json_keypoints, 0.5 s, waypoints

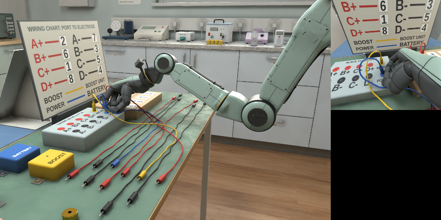R 729 45 766, 27 54 -80, 91 -42 2, 0, tips 23 51 125, 26 65 128, 8 54 76, -13 51 68. Base. Camera 235 881 1084, 31 -90 -30, -94 -33 1
{"arm": {"points": [697.2, -19.5, 862.0, 720.1, 49.5, 766.0, 738.2, 41.1, 766.4], "thumb": [22.9, 51.1, 125.2], "index": [26.4, 64.5, 128.3], "middle": [8.4, 53.9, 76.1], "ring": [-13.4, 51.4, 68.0]}, "base": [0.0, 0.0, 0.000]}

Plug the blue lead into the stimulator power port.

{"arm": {"points": [697.1, -20.2, 863.1, 716.0, 50.2, 766.9, 740.5, 38.9, 767.2], "thumb": [22.2, 37.9, 129.4], "index": [23.7, 74.4, 130.5], "middle": [8.4, 52.4, 88.9], "ring": [-13.3, 49.3, 78.4]}, "base": [0.0, 0.0, 0.002]}
